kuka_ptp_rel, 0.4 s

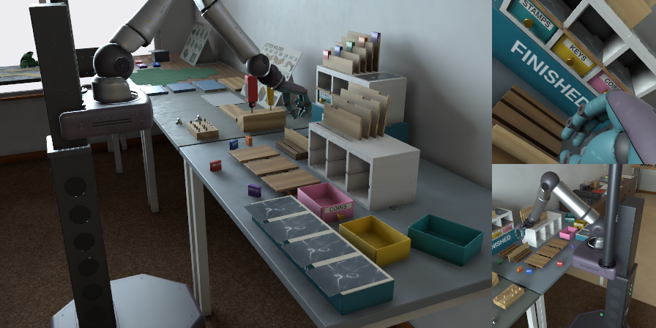R joints -17 49 -23 98 -30 -14 40, 664 6 148, 17 -7 -98, 98 1 17, 11, tips 15 35 124, 24 60 125, 6 60 126, -10 40 66, -21 39 59. Torso joints 716. Base. Camera -107 -1519 630, 33 87 -36, 93 -36 -3

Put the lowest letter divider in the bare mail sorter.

PTP_REL {A1 5.69, A2 3.16, A3 8.14, A4 -4.78, A5 -3.79, A6 4.89, A7 1.50}
